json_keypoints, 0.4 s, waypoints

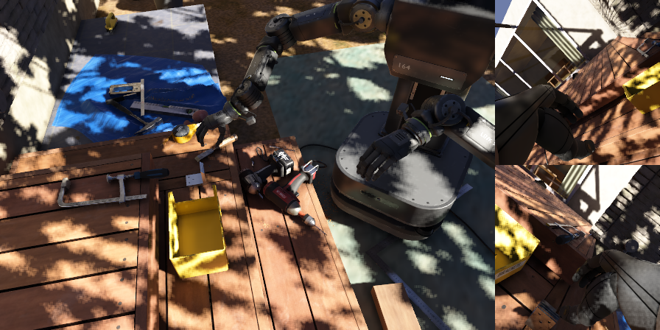R 512 -509 317, 33 -13 -93, 73 -60 34, 37, tips 13 15 105, 18 65 105, 3 64 105, -10 66 102, -23 67 91. L 523 3 498, 40 -20 -89, -80 40 -45, 35, tips 13 -16 104, 18 -63 106, 3 -63 105, -10 -63 102, -23 -65 92. Camera 1117 130 1135, -53 -43 -73, -58 81 -6
{"right": {"points": [471.8, -493.6, 429.1, 490.9, -491.8, 307.3, 532.5, -525.9, 326.7], "thumb": [12.9, 14.6, 104.7], "index": [17.6, 64.8, 105.2], "middle": [3.4, 64.1, 104.8], "ring": [-10.5, 65.6, 102.3], "little": [-22.8, 67.0, 91.4]}, "left": {"points": [474.3, 27.4, 605.3, 500.9, 13.7, 485.9, 544.5, -7.8, 510.6], "thumb": [12.6, -15.8, 104.5], "index": [17.6, -63.0, 105.7], "middle": [3.5, -62.8, 105.0], "ring": [-10.5, -63.0, 102.3], "little": [-23.0, -64.9, 91.6]}}

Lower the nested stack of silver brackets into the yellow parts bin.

{"right": {"points": [473.4, -495.5, 388.9, 491.8, -493.3, 266.9, 533.8, -527.7, 286.2], "thumb": [13.0, 14.3, 104.7], "index": [17.6, 64.9, 105.2], "middle": [3.4, 64.2, 104.9], "ring": [-10.5, 66.2, 102.3]}, "left": {"points": [474.2, 27.8, 567.6, 501.1, 14.0, 448.4, 544.3, -7.4, 472.8], "thumb": [12.5, -16.1, 104.6], "middle": [3.4, -62.6, 104.9], "ring": [-10.5, -63.4, 102.2], "little": [-23.0, -64.7, 91.6]}}
